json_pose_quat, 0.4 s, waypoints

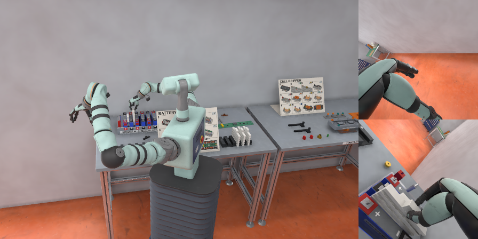R 527 -471 160, 8 -4 -100, 87 48 5, 3, tips 13 29 104, 13 51 105, 5 38 52. L 400 299 527, 1 0 -100, -100 0 -1, 81, tips 13 10 103, 18 -89 104, 3 -90 105. Base. Camera -358 1310 1287, 24 -82 -52, -95 -31 4
{"right": {"position": [0.527, -0.471, 0.160], "rotation": [0.046, 0.509, 0.860, 0.002], "gripper": 0.003, "thumb": [0.013, 0.029, 0.104], "index": [0.013, 0.051, 0.105], "middle": [0.005, 0.038, 0.052]}, "left": {"position": [0.400, 0.299, 0.527], "rotation": [0.003, -0.706, 0.708, -0.001], "gripper": 0.081, "thumb": [0.013, 0.010, 0.103], "index": [0.018, -0.089, 0.104], "middle": [0.003, -0.090, 0.105]}, "base": [0.000, 0.000, 0.000]}

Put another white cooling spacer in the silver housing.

{"right": {"position": [0.527, -0.471, 0.149], "rotation": [0.052, 0.509, 0.859, -0.003], "gripper": 0.000, "thumb": [0.015, 0.041, 0.100], "index": [0.015, 0.040, 0.101]}, "left": {"position": [0.399, 0.299, 0.527]}}
